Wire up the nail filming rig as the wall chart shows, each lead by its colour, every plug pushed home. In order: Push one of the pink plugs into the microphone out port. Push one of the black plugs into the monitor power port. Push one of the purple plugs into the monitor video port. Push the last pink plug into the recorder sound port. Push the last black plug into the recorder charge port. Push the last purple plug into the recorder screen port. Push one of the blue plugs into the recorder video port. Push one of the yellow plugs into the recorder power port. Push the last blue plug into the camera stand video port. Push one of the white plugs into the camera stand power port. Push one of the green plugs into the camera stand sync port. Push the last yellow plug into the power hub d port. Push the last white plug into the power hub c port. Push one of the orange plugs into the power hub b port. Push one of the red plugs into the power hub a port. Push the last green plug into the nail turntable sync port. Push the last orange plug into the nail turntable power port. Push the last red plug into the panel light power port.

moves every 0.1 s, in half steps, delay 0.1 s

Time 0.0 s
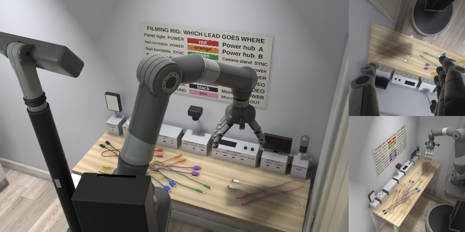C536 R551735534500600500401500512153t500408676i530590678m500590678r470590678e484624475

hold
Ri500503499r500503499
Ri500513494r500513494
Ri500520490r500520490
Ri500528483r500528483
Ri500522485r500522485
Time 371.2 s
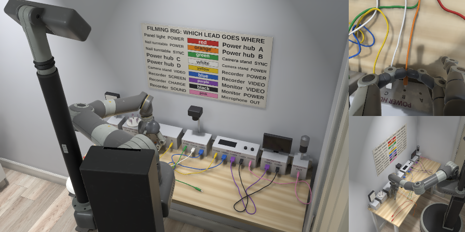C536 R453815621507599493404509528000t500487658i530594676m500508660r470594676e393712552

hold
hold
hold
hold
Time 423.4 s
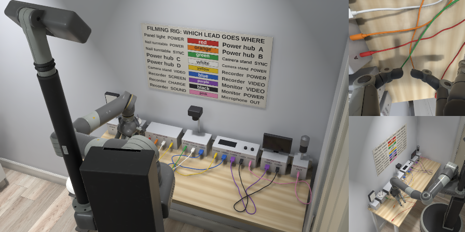C536 R425809617492600501453497412016t500480658i530624657m500518660r470625657e380727532

R505524481499460504500e500500500
R504514488500476502500e500496502
R503506496500488500500e499488504
R500502498
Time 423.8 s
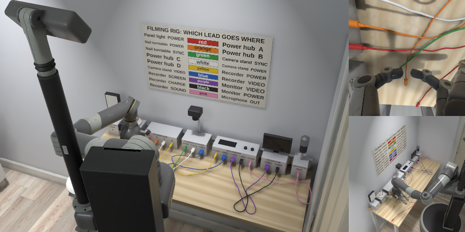C536 R426813614491600499473497404016t500480658i530624657m500518660r470625657e380727533

hold
hold
hold
R487500504500498500500
R469500507
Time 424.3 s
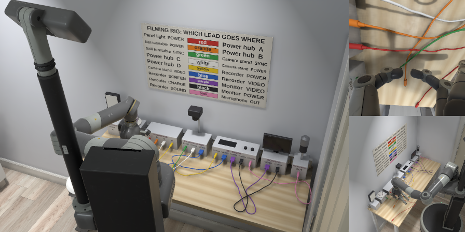C536 R426813614491600499473497404016t500480658i530624657m500518660r470625657e380726533

R450500510500496500500
R439506513500496500500
R448524512
R464540509
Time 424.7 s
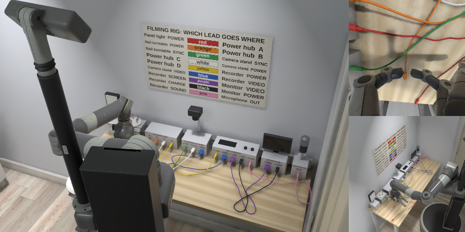C536 R416814616491600499476497403016t500480658i530624657m500518660r470625657e378725531

R481542505
R490538502e505500509
R496526501
R498514502t500504500m500496500
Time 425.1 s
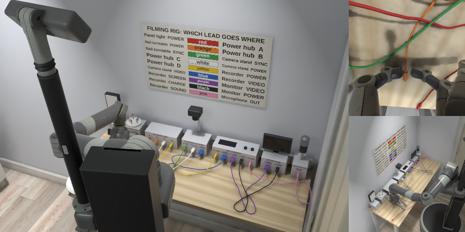C536 R411823617491600498476496403016t500480658i530624657m500518660r470625657e379727531

R500508498500498500500t500505500
Rm500495500
Rt500504500m500495500
Rm500495500
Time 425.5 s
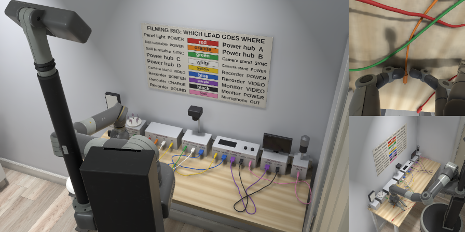C536 R410825618491600499477496403008t500483657i530624657m500515660r470625657e379727532

Rt500503500m500495500
R500500500t500503500m500495500
Rt500499500m500498499
R500500500t500502499i500496503m500495497r500496503
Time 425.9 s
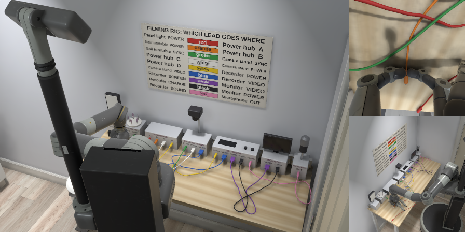C536 R410825617491600499477496403001t500486658i530624657m500510660r470625657e379727532

R500496500t500503499i500494505m500495497r500494505
R500490500i500493505r500493506
R500478500t500503499i500495504m500496498r500494505
R500468500t500503498i500493505m500495497r500492506
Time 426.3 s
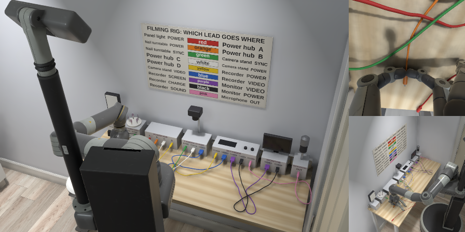C536 R410823617491600499477496403000t500486658i530618662m500509659r470619662e379726532

R500462500t500504498i500493505m500494497r500492506
R500460500i500492505r500492505
R500470500i500492505r500492505
R500482500i500492505r500492505
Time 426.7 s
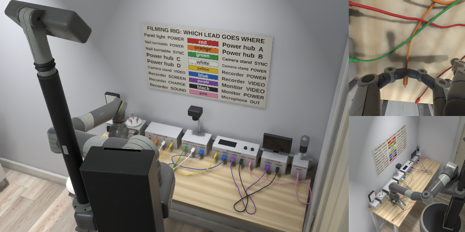C536 R410816617491600499477497403000t500487657i530611667m500508660r470611668e377721531

Ri500493504r500492505
Ri500493504r500492504
Ri500493504
hold
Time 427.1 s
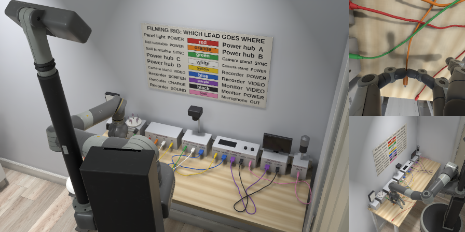C536 R410814617491600499477496403000t500487657i530602673m500508660r470599674e377720531

R500496500500502500500i500494503r500496502
R500488502500508500500e498498498
R499478506500514498500
R501468508503528496500
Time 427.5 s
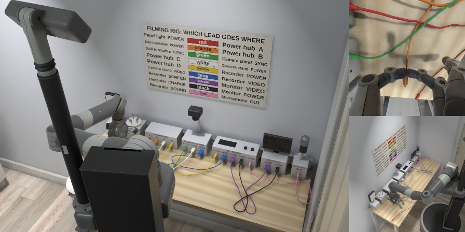C536 R410812618491600499473497404000t500487657i530595676m500508660r470595676e377719531

R498464512503542496500t500504498m500492496
R498470516501552496500t500505497m500491495
R497480520501560494500t500506497m500490494e498484500
R499490522501564492500t500507496m500488493e498494498
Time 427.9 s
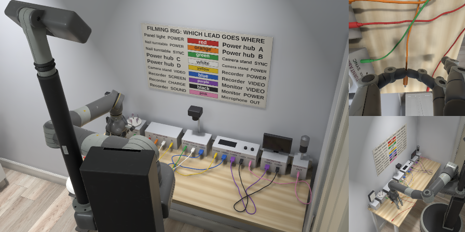C536 R410805621494600503442499419000t500487658i530595676m500508660r470595677e376713531

R497498520501564492500m500487492e503496507
R497500520499564494500t500509495m500486492e506494511
R499500522499564494500e511492520
R499502522497564493500e513492520
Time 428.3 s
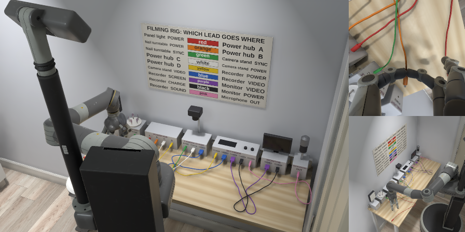C536 R410804625501600504413502451000t500487658i530595676m500508660r470595677e377712532

R497504522497564493500e516494525
R499512522497564493500e521500532
R498522524497560495500e528506539
R502532525496548497500e532514539
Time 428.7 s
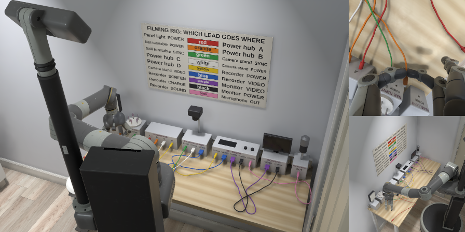C536 R409806630507600500400507499000t500487658i530595676m500508660r470595677e381711538

R506536527498536498500e533520537
R508532528500524500500
R509524524500512500500
R507514517t500508496m500488493
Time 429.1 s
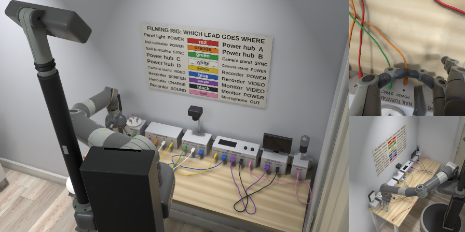C536 R411814637508600495405509529000t500487658i530595676m500508660r470595677e389716548

R504508511t500507496m500489493
Rt500504498i500498501m500493496r500499500
Ri500499501
R500500500
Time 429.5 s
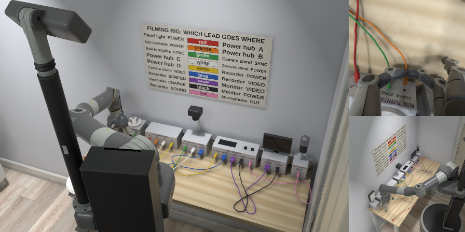C536 R411816638508600495405509529000t500487658i530594676m500508660r470594677e391716549

Rr500501500
hold
hold
R503498507
R506496513
